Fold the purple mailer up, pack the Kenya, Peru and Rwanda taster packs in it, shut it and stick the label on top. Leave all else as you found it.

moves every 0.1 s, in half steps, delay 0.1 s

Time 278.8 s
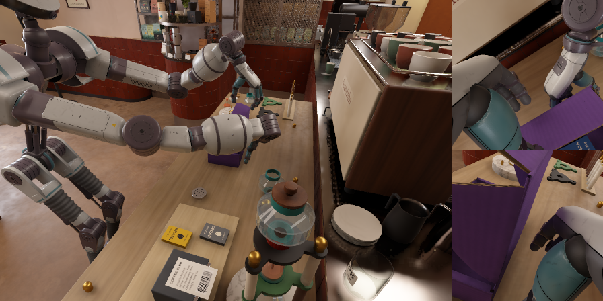C535 R526663473475597506525500597067t521498653i521618655m509554593e432603408 L520611489478597506406477524068t522486653i530398654m506398655e434613554

R478520532500500500500e494518485 L509516457
R475514519e492526469 L505508476
R478506511e492524467 L501504494500500500500
R487500506e493514479
L500498502
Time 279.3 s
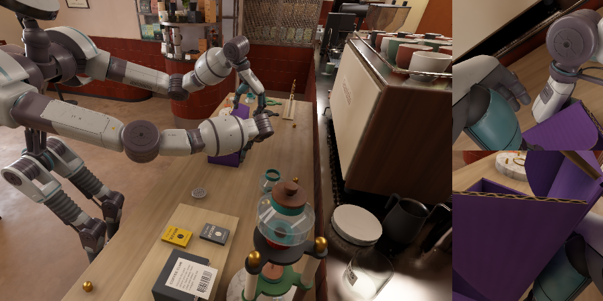C535 R522666477475597506525501597068t521498653i521618655m509554593e430607403 L521613483476597507406475524068t522486653i530398654m506398655e436613549

hold
hold
hold
hold
hold
L500500498
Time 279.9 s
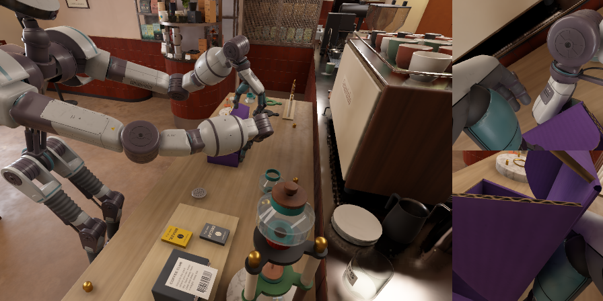C535 R521666477475597506525500597068t521498653i521618655m509554593e430607403 L521614483476597506406475524068t522486653i530398654m506398655e436613550

hold
hold
hold
L490516503500502500500
L479530505
L469538510500502500500
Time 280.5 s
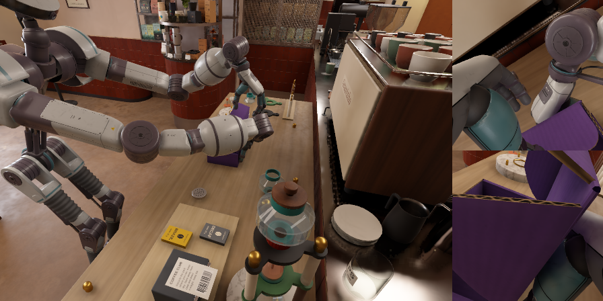C535 R521666477475597506525500597067t521498653i521618655m509554593e430607403 L519617483476597507406475525068t522486653i530398654m506398655e434615551

L466528512
L462526511
L461522509t499500500
L460524511
L465524510e476518529
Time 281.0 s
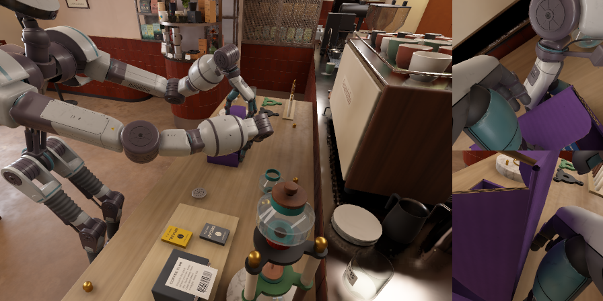C535 R521666477475597506525500597068t521498653i521618655m509554593e430607403 L509624486477597507406476525068t521486653i530398654m506398655e428622557

L467528510e477506539
L467530510e478498550
L467534510498500498500e472508547
L469534510497500494500
L470536510496500487500
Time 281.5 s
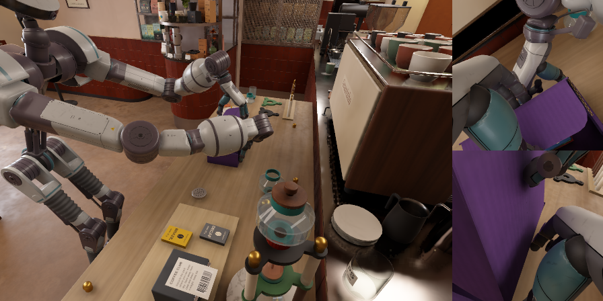C535 R521666477475597506525500597068t521498653i521618655m509554593e430607403 L502630488479598506406479526070t521488653i530397654m506397655e421625568

R500500500 L471540508496500483500
L475544509493500477500t500498500i500501501
L479546505491500473500t501498500
L489548505493500475500e434552526
L498548502495500479500t501497500e444548511
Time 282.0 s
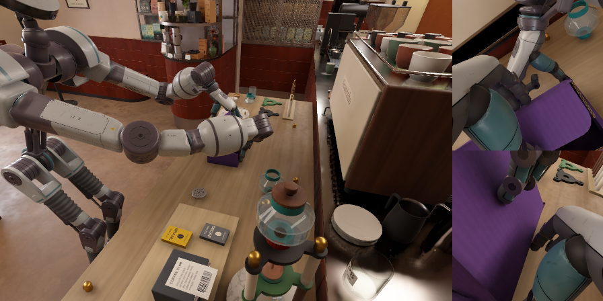C535 R521666478475597506525500597068t521498653i521618655m509554593e430607403 L497640490500600501404499526070t521488653i530397655m506397655e407635577

L504550499496500483500t500495500i500502500m500502500
L504550499496500485500t500493500i500503500
L494548503496500485500
L483542506496500485500
L485530504497500492500
